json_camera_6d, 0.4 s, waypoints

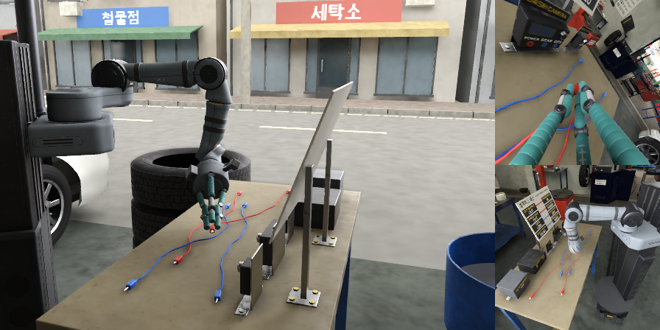R -88 143 1082, 8 60 -79, 3 -80 -61, 14. Base. Camera 461, 1 -97 -23
{"arm": {"position": [-0.088, 0.143, 1.082], "rotation": [0.996, -0.029, 0.083, 0.027, -0.796, -0.605], "gripper": 0.014}, "base": [0.000, 0.000, 0.000]}

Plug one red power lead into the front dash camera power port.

{"arm": {"position": [-0.062, 0.141, 1.076], "rotation": [0.849, -0.130, 0.513, 0.201, -0.818, -0.539], "gripper": 0.000}, "base": [0.000, 0.000, 0.000]}
